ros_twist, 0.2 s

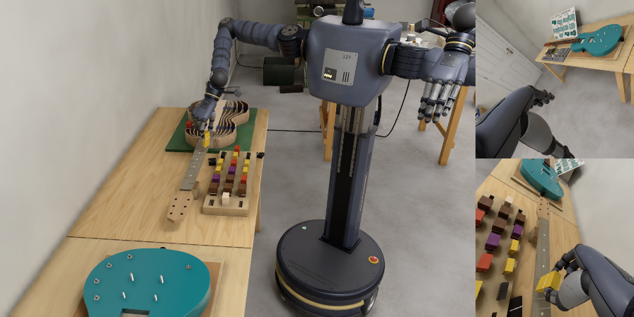R 407 -398 156, 1 -9 -100, 99 12 0, 15, tips 15 26 124, 15 67 125, 7 45 63, -10 42 56, -22 42 51. L 399 381 463, 0 0 -100, -100 0 0, 96, tips 15 12 123, 21 -106 124, 4 -106 125, -13 -107 122, -28 -104 102. Base. Camera 1393 581 877, -66 -55 -52, -63 78 -3

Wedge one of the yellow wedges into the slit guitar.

right_twist: {linear: {x: -0.127, y: -0.186, z: 0.001}, angular: {x: 0.01, y: 0.01, z: 0.47}}
right_gripper: {position: 0.000}
right_thumb: {thumb_x: 0.000, thumb_y: 0.000, thumb_z: 0.000}
right_index: {index_x: 0.000, index_y: 0.000, index_z: 0.000}
right_middle: {middle_x: 0.000, middle_y: 0.000, middle_z: 0.000}
right_ring: {ring_x: 0.000, ring_y: 0.000, ring_z: 0.000}
right_little: {little_x: 0.000, little_y: 0.000, little_z: 0.000}
left_twist: {linear: {x: 0.000, y: 0.000, z: 0.000}, angular: {x: 0.00, y: 0.00, z: 0.00}}
left_gripper: {position: 0.096}
left_thumb: {thumb_x: 0.000, thumb_y: 0.000, thumb_z: 0.000}
left_index: {index_x: 0.000, index_y: 0.000, index_z: 0.000}
left_middle: {middle_x: 0.000, middle_y: 0.000, middle_z: 0.000}
left_ring: {ring_x: 0.000, ring_y: 0.000, ring_z: 0.000}
left_little: {little_x: 0.000, little_y: 0.000, little_z: 0.000}
cmd_vel: {linear: {x: 0.000, y: 0.000}, angular: {z: 0.00}}
